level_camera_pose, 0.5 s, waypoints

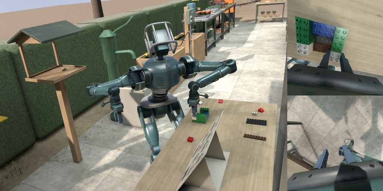R -249 780 1525, 1 100 -1, -48 1 88, 46. L 279 848 1654, 1 100 0, -44 1 -90, 31. Base. Camera 917, -4 38 93, 99 10 0
R438695631501600499452501588046 L570712663501600500456501410031 B500500500

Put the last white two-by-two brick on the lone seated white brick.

R438695631500600499452501588046 L570714663501600501456501410000
